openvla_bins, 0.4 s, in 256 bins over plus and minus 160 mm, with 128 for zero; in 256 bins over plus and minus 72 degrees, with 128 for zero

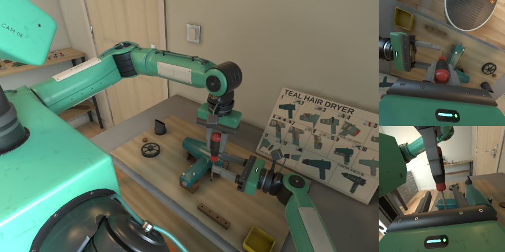R 97 113 661, -87 -30 39, 49 -49 72, 56. L 78 58 634, -1 82 57, -88 -28 38, 29. Base. Camera 651, 2 -81 -58

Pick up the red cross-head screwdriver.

128 128 128 128 128 128 130 83 105 127 128 111 116 0 128 128 128
